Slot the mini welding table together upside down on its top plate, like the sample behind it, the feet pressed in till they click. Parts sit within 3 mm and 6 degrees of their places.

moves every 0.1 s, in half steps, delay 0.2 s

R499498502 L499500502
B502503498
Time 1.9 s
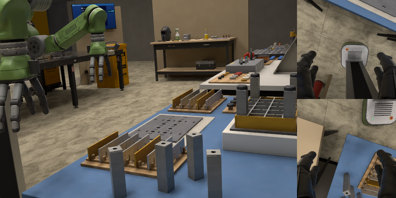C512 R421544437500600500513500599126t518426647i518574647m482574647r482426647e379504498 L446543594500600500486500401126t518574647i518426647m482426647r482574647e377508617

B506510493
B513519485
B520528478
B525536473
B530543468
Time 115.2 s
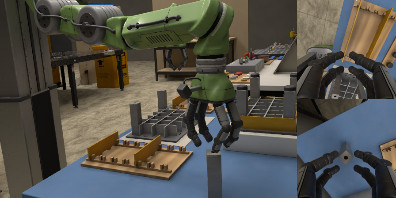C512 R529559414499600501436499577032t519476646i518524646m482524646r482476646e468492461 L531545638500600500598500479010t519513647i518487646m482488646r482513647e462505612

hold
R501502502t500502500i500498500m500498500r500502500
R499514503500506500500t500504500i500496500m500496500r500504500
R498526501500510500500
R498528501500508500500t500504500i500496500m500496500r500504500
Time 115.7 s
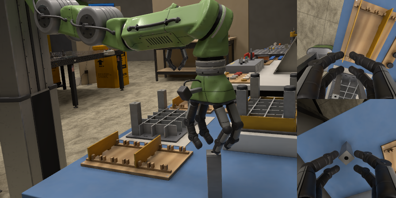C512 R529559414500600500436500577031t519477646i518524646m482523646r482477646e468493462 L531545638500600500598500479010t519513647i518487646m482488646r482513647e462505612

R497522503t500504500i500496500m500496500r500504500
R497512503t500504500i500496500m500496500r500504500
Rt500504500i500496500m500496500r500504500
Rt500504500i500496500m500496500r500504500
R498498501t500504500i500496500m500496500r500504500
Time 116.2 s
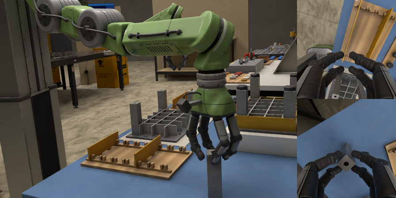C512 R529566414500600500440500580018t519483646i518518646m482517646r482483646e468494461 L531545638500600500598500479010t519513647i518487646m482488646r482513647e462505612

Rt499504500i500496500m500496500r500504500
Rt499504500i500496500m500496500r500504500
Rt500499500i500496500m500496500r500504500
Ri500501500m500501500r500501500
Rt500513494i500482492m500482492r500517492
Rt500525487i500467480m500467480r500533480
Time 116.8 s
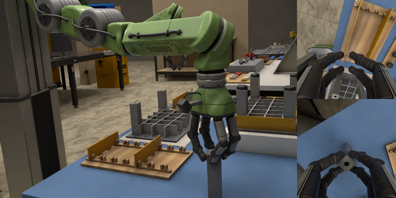C512 R529565414500600500439500580010t518487647i518513647m482512647r482488647e468494461 L531545638500600500598500479010t519513647i518487646m482488646r482513647e462505612

R496490501t500525487i500466479m500467479r500533479
R496476501i500468480m500469480
R499454503t499523487i500466479m500467479r500533479
R497436511i500466478
R493430542500502500500t498525485i500463474m500464475r500537475
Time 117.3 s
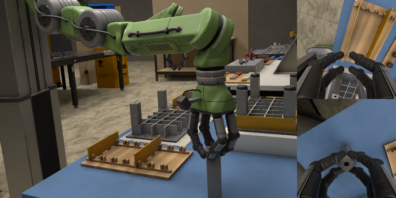C512 R529563414500600500439500580002t520492645i518510645m482509645r482491645e468495462 L531545638500600500598500479010t519513647i518487646m482488646r482513647e462505612

R486434574500504500500t498528482i500459470m500460471r500540471
R483450604500508500500t498529480i500458467m500459468r500541468
R481468622501510502500
R479484629501512502500t498528481
R479494631503512501500
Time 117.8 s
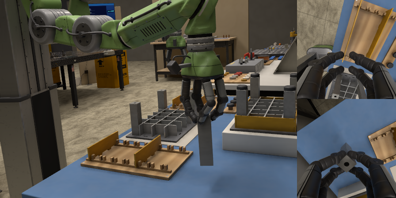C512 R526548431501600499443502582002t520492645i518510645m482509645r482491645e463498471 L531545638500600500598500479010t519513647i518487646m482488646r482513647e462505612

R481498630503512503500
R481498628503514503500
R479500629503514501500
R479500629503514501500e464506552 Le502502499
R479500629503514501500
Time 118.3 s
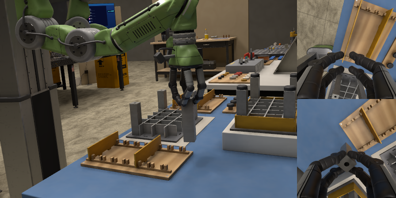C512 R521546466501600499453501588002t520492645i518510645m482509645r482491645e452505490 L531545638500600500598500479010t519513647i518487646m482488646r482513647e462505612

R479500629503514501500
R479504629501512502500
R480508626503512501500
R481514609503510501500
R484522587503506501500
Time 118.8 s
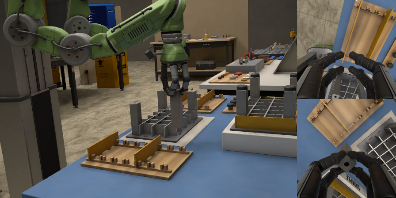C512 R516547501500600499465501594002t520492645i518510645m482509645r482491645e443509503 L531545638500600500598500479010t519513647i518487646m482488646r482513647e462505612

R488540559503504501500
R490554535
R494554519502502499500
R494544513
R494524506
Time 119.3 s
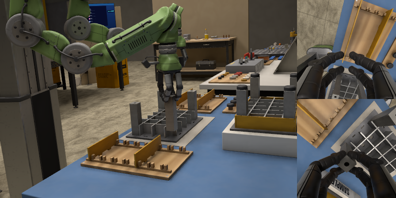C512 R513557519499600499469500595002t520492645i518510645m482509645r482491645e441516508 L531545638500600500598500479010t519513647i518487646m482488646r482513647e462505612

hold
hold
hold
hold
R498500501502496499500
R497502503504494499500
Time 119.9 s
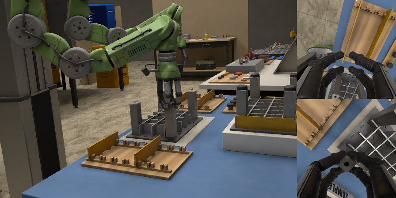C512 R513562520500600500470500595002t520492645i518510645m482509645r482491645e439520509 L531545638500600500598500479010t519513647i518487646m482488646r482513647e462505612

R495502504
R496502506
R496502508
R496500506
R496502501
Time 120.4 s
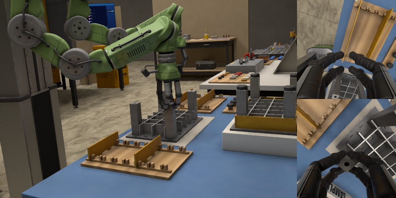C512 R513563521500600502467499594002t520492645i518510645m482509645r482491645e439520509 L531545638500600500598500479010t519513647i518487646m482488646r482513647e462505612

R497506499i501457467m501459469r501541469
R497504499503500501500i501457467m501459469r501541469
Ri501458468m501459469r501541469
R497502499500500500500i501458467m501459468r501541468
Ri501458467m501459468r501541468
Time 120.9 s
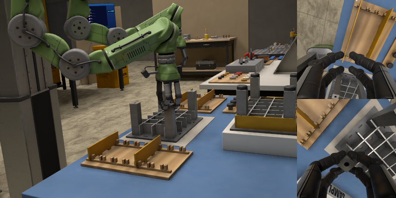C512 R513564522500600502467498594002t520492645i518510645m482509645r482491645e439521509 L531545638500600500598500479010t519513647i518487646m482488646r482513647e462505612

Rt498522487i501466477m501467478r501533478 L499496496
Rt499508496i500487494m500487494r500513494 L500480487
R497498497t500499500i500500501m500501500r500499500e500504500 L503466478e502470493
Rt500499500i500501500m500501500e502506499 L505472465e501468489
R497492499t500499500i500502500m500501500r500499500e502506499 L507486458500502500500e500480487
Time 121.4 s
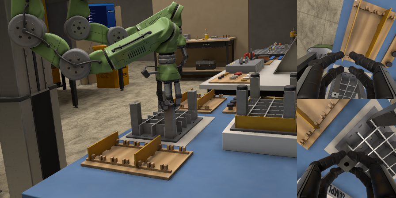C512 R513564522500600502467498594003t520491645i518510645m482509645r482490645e439521509 L532542637500600500598500479010t519513647i518487646m482488646r482513647e463504612

R497468499t500499500m500502500r500499500 L505494471
R498440494500496500500t499495500i500505500m500506500r500495500
R491420473500482500500t499487500i500511500m500513500r500488500 L497498499
R481416447500468500500t499488501m500511501r500489501
R473428416498456501500
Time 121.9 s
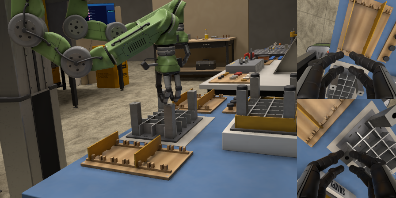C512 R513555520500600502464498593012t519487645i518515646m482514646r482486646e440519509 L534539630500600500598500478010t519513647i518487646m482488646r482513647e462500609

R467448391498446501500
R464468377498440501500
R466482374498438501500
R464492375497440499500
R464498375496442499500e489490478
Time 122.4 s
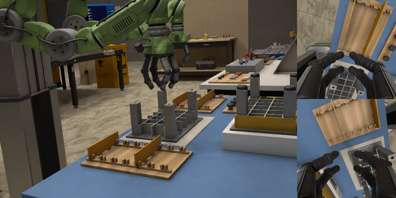C512 R505540495500600502426499567032t519476646i518524646m482523647r482476647e434504503 L533539630500600500598500478010t519513647i518487646m482488646r482513647e463500610

R464500383496450501500e499500477
R468502395496458501500e503498478
R474502420498470501500e505498482
R482500445498482501500e506502486
R488500470e504502492
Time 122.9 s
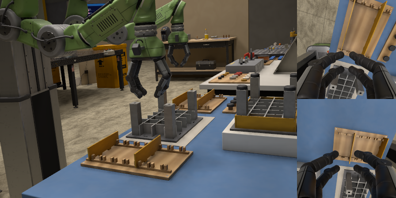C512 R497539464500600501404500527032t519476646i518524646m482523647r482476647e431501497 L533539630500600500598500478010t519513647i518487646m482488646r482513647e463500610

hold
hold
hold
hold
L497498499
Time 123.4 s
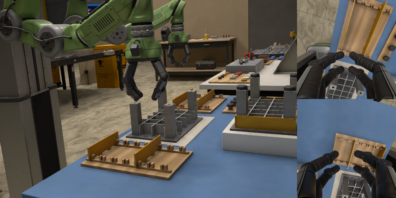C512 R495539459500600500403500522032t519476646i518524646m482523647r482476647e431501495 L533540630500600500598500478010t519513647i518487646m482488646r482513647e463500609

L497498497
L497498497
hold
hold
hold
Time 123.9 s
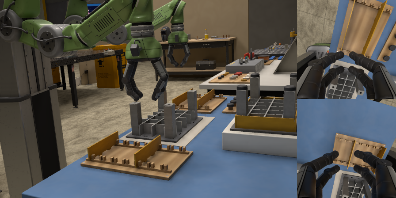C512 R495539459500600500403500522032t519476646i518524646m482523647r482476647e431501495 L533539630500600500598500478010t519513647i518487646m482488646r482513647e462500609

B497506495
B491517487
B484530478
B478540471
B474548465
B472553462
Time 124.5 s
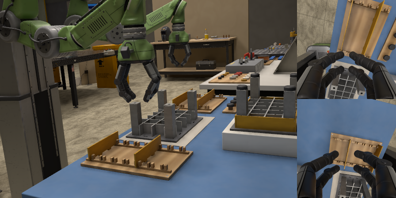C512 R488540463500600501404499527032t519476646i518524646m482523647r482476647e427501502 L534539632500600501596500473010t519513647i518487646m482488646r482513647e462500615

B472555460
B473553460
B475549463
L502500495500500500500 B478542469
B483532476
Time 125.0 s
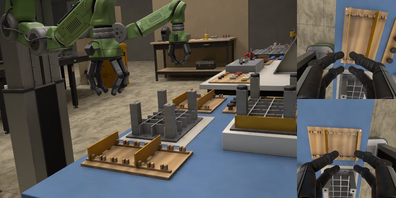C512 R465539486500600500409500541032t519476646i518524646m482523647r482476647e412501530 L536539646500600500591500460010t519513647i518487646m482488646r482513647e463500637

B488521484
B495509493
hold
hold
hold
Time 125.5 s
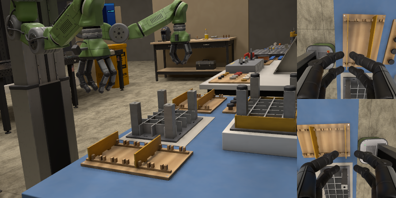C512 R457539496500600500411500547032t519476646i518524646m482523647r482476647e405501546 L538539651500600500589500454010t519513647i518487646m482488646r482513647e464500649

hold
hold
L495498508
hold
hold
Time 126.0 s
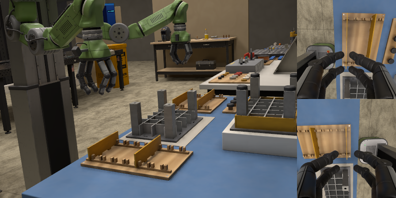C512 R457539495500600500411500546032t519476646i518524646m482523647r482476647e405501546 L538539650500600500589500454010t519513647i518487646m482488646r482513647e464500648

hold
R498528497t500501500i500499500m500498500r500502500 L498524497
R496556498t500507500i500493500m500492500r500508500 L497556499
R494586499t500511500i500489500m500490500r500511500e493544507 L499586498e497526499
R496604498t500507500m500495500r500505500 L499604498
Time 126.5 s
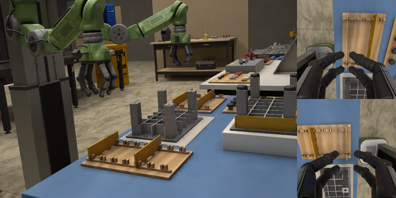C512 R457544494500600500411500546031t519477646i518524646m482523647r482477647e405503546 L538543650500600500589500454010t519513647i518487646m482488646r482513647e464501648

R497608499t500504500i500496500m500495500r500505500 L498608497
R498598497m500498499r500502499 L499596498
R498574497t500505499i500494498m500491497r500509497 L499572498
R497550499t500501500i500498500m500499500r500501500 L497550499
R497524502t500504499i500494498m500494498r500506498 L497524499
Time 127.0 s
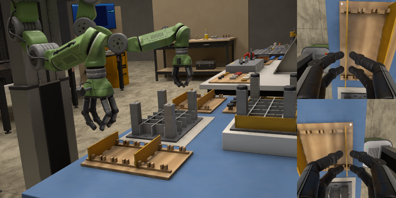C512 R457570494499600501411499546013t519486646i518515646m482514646r482486646e403515547 L538570649499600500589501454010t519513647i518487646m482488646r482513647e462511648

Rt500499501i500501502m500503502r500497502 L497506502
Ri500501501m500502501r500498501
R498500501
hold
R501504502
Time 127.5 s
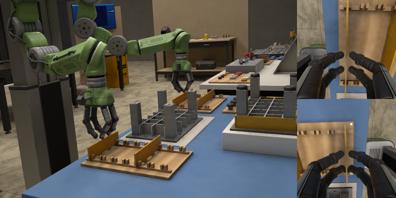C512 R457575494500600500411500547008t519488647i518512647m482512646r482488646e402518548 L538574649500600500589500454010t519513647i518487646m482488646r482513647e461514648

R499508503500498500500
R498506504
R497504502
R498516501
R497526499
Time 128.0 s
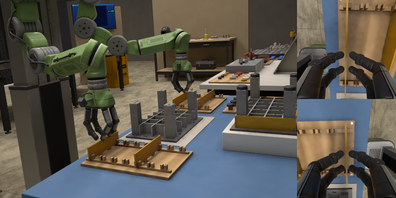C512 R457576494500600500411500546009t519488647i518513647m482513646r482487647e402519548 L538574649500600500589500454010t519513647i518487646m482488646r482513647e461514648

R497518499499500498500
hold
R498500501
hold
hold
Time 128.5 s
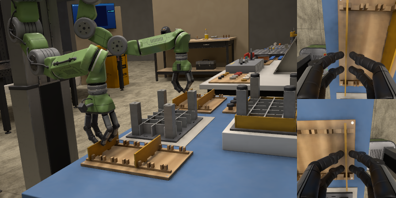C512 R457580494500600500411500546009t519488647i518513647m482513646r482487647e402520548 L538574649500600500589500454010t519513647i518487646m482488646r482513647e461514648

hold
R500498500
hold
R498498501
hold
R498498501
hold
Rt500505500i500495500m500495500r500505500
R498502501
Rt500505500i500495500m500495500r500505500
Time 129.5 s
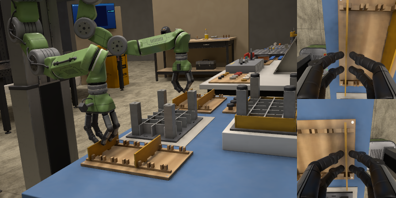C512 R457580494500600500411500546009t519488647i518513647m482513646r482487647e402520548 L538574649500600500589500454010t519513647i518487646m482488646r482513647e461514648

Rt500505500i500495500m500495500r500505500
Rt500507497i500490496m500491496r500509496
Rt499519489i500472484m500473484r500527484
R497498499t499530479i500459468m500459468r500540468
R497492499t500532476i500456463m500457464r500543464
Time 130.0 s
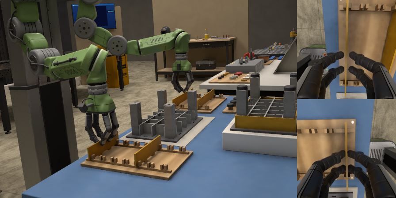C512 R457580494500600500411500546000t519492648i518509647m482509647r482492647e402520549 L538574649500600500589500454010t519513647i518487646m482488646r482513647e461514648

R498474501t500531478r500542466
R498448501i500457464
R503420505500496500500r500541467 L498498501
R509394511501490502500m500458466 Le504522500
R525386527501482502500
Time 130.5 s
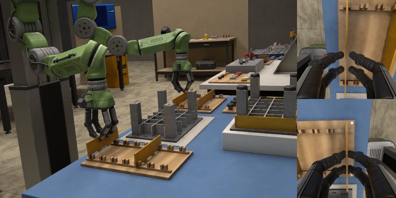C512 R457575494501600500411501546000t519495646i518507646m482507646r482494645e402518549 L538574649500600500589500454010t519513647i518487646m482488646r482513647e461514648

R547398551500474500500
R564420570500466500500
R576448584501462502500
R583470592503460501500
R585486595503456501500
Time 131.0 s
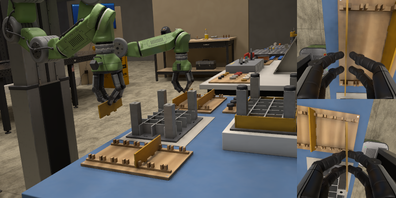C512 R467549504501600499404501528000t519495646i518507646m482507646r482494645e406508548 L538574649500600500589500454010t519513647i518487646m482488646r482513647e461517648

R584492598502454499500
R581496600502454499500
R579498601502452499500
R578496602501452497500
R576496603501452497500
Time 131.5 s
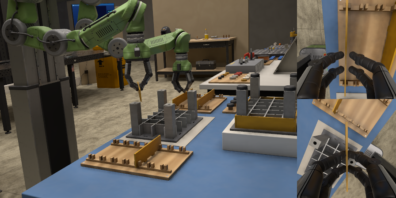C512 R490545530499600500401499487000t519495646i518507646m482507646r482494645e419503551 L538574649500600500589500454010t519513647i518487646m482488646r482513647e461517648

R574498607501452497500
R572498608502452496500
R568498609503452498500
R566502610502454499500
R563508609501458497500
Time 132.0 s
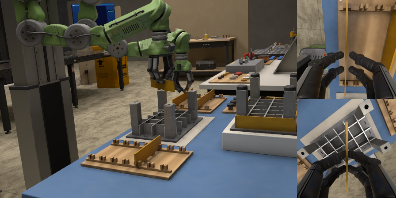C512 R511546558499600499416499445000t519495646i518507646m482507646r482494645e436499559 L538574649500600500589500454010t519513647i518487646m482488646r482513647e461517648

R554520603502462496500
R546536590502466496500
R530556562502472496500
R510574527502476496500
R496590500502482496500
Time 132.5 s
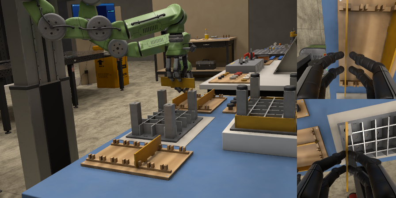C512 R527551586498600499443498418000t519495646i518507646m482507646r482494645e452493572 L538575649500600500589500454010t519513647i518487646m482488646r482513647e461517648

R490598488502490496500e496528493
R490590485e500522493 Le503496501
R492568488
R496540493
R498516497
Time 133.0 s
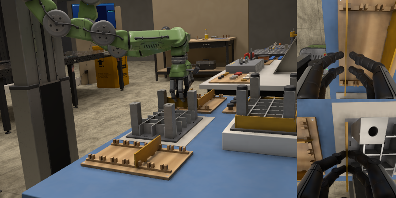C512 R528574588499600499454499411000t519495646i518507646m482507646r482494645e454499573 L538574649500600500589500454010t519513647i518487646m482488646r482513647e461517648

hold
hold
Rt500530479i500456463r500541468
R496496498500498500500
hold
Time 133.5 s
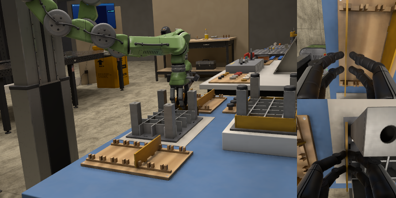C512 R528580587500600500454500411000t519495646i518507646m482507646r482494645e454501572 L538575649500600500589500454010t519513647i518487646m482488646r482513647e461517648

R495498496
R493500493498500501500
R492500491497498502500
R492500491
R494502494
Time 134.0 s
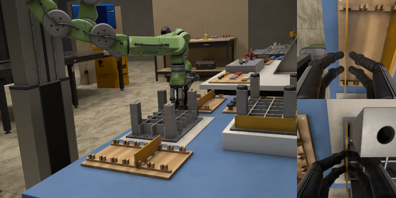C512 R528580586499600499455499411000t519495646i518507646m482507646r482494645e453501572 L538575649500600500589500454010t519513647i518487646m482488646r482513647e461517648

R496502498
R499500503
R500500507
hold
hold
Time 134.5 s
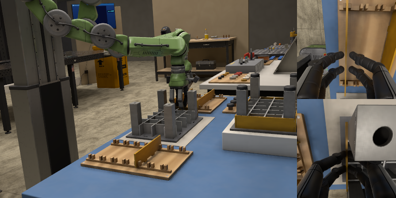C512 R527581585499600498456498410000t519495646i518507646m482507646r482494645e454501572 L538574649500600500589500454010t519513647i518487646m482488646r482513647e461517648

R496500498
R495502496
R495506496
R496510498
hold
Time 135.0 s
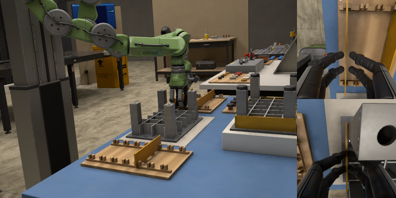C512 R527582586499600498456498410000t519494646i518507646m482507645r482494645e454501572 L538574649500600500589500454010t519513647i518487646m482488646r482513647e461517648

R496502498
hold
hold
R496500498t500518490i500472483m500473484r500526485
R496498498t500502499i500497499m500497499r500503499
R497496499t500499500i500501500m500501500r500499500
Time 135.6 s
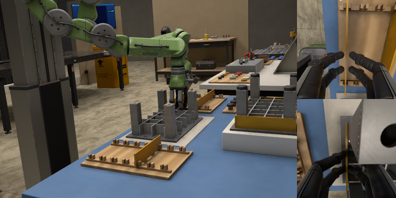C512 R527583585499600498456498410000t519494646i518507646m482507645r482494645e454501572 L538574649500600500589500454010t519513647i518487646m482488646r482513647e461517648

R497492499t500499500i500501500m500501500r500499500
R497466499t500499499i500501499m500501499r500499499
R497434499t500498499i500501499m500501499r500499499
R496408498t500497499i500502499m500502499r500498499
R493398497t500497501i500503501m500503501r500497501
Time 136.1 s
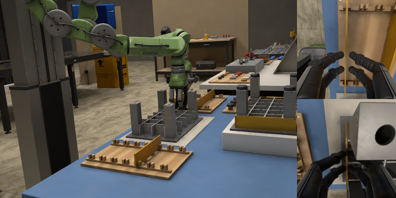C512 R527580585499600498456498410002t519492646i518510646m482509646r482491646e453501572 L538575649500600500589500454010t519513647i518487646m482488646r482513647e461517648

R492408488498502501500t500497501r500497501
R489430472498508501500m500502501
R478452436499522503500
R467466400501536502500
R460480378500548500500
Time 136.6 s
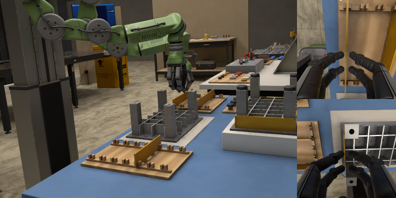C512 R526557583500600498453498412009t519488646i518512647m482512646r482488646e450496570 L538574649500600500589500454010t519513647i518487646m482488646r482513647e461517648

R457490373500556500500r500499500
R456496372500560500500
R458498372498564501500
R458500372498566501500
R458500372500568500500
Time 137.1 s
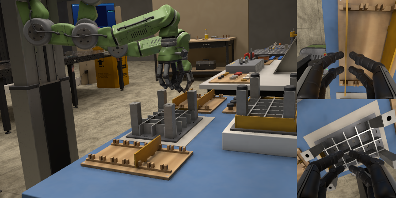C512 R516552552500600499420500440009t519487646i518513647m482512646r482487646e440500557 L538574649500600500589500454010t519513647i518487646m482488646r482513647e461517648

R457500373500568500500
R458500372498566501500
R459500374500562500500
R458502375500558500500
R458510375498554501500
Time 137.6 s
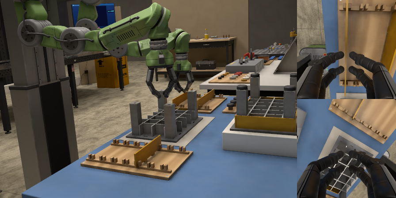C512 R506552518500600500400500499009t519487646i518513647m482512646r482487646e434503544 L538574649500600500589500454010t519513647i518487646m482488646r482513647e461517648

R461526380498546501500
R464550392500532500500
R469572408500518500500
R479582438
R487582468
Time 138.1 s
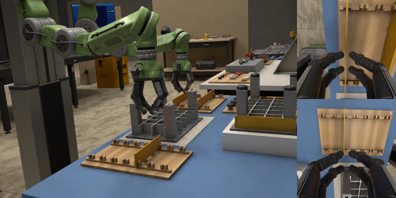C512 R495558485500600501410499543009t519487646i518513647m482512646r482487646e433504529 L538574649500600500589500454010t519513647i518487646m482488646r482513647e461517648

R494566490
R498546501
R500530504
R499520503
R498510501
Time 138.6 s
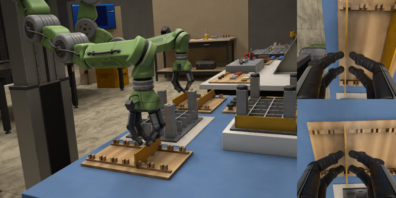C512 R492577475499600501411499546009t519487646i518513647m482512646r482487646e433508524 L538574649500600500589500454010t519513647i518487646m482488646r482513647e461517648

R498502501499500498500
hold
hold
R497500502t500502500i500497500m500498500r500502500
R497502502t500504500i500495500m500496500r500504500
